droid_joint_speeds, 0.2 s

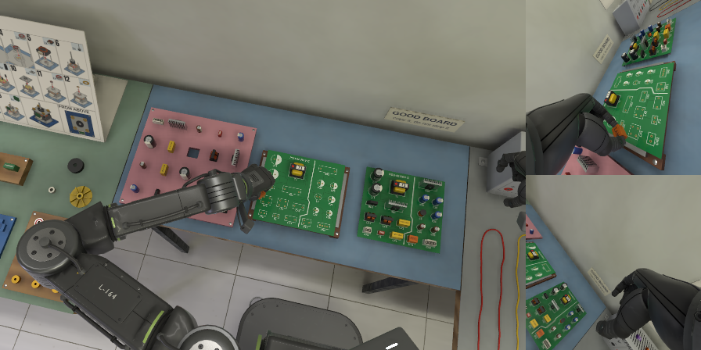R joints 153 59 -121 121 102 -69 44, 439 -199 356, 0 0 -100, 97 26 0, 29, tips 13 10 104, 12 68 105, 6 37 63, -8 34 56, -18 32 50. L joints 85 76 -100 133 61 -47 29, 416 209 80, 0 1 -100, -80 60 1, 7, tips 12 -25 104, 13 -52 105, 6 -38 53, -8 -34 48, -18 -34 44. Torso joints 669. Base. Camera 152 145 1009, 31 7 -95, 22 -98 0

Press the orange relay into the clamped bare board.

[0.00, 0.00, 0.00, 0.00, 0.00, 0.00, 0.00, 0.63, 0.000, 0.000, 0.000, 0.000, 0.000, 0.000, 0.000, 0.000, 0.000, 0.000, 0.000, 0.000, 0.000, 0.000, 0.000, 0.01, -0.55, 0.02, -0.22, 1.02, 0.09, -1.62, 1.00, 0.000, 0.000, 0.000, 0.000, 0.000, 0.000, 0.000, 0.000, 0.000, 0.000, 0.000, 0.000, 0.000, 0.000, 0.000, 0.000, 0.000, 0.000, 0.00]
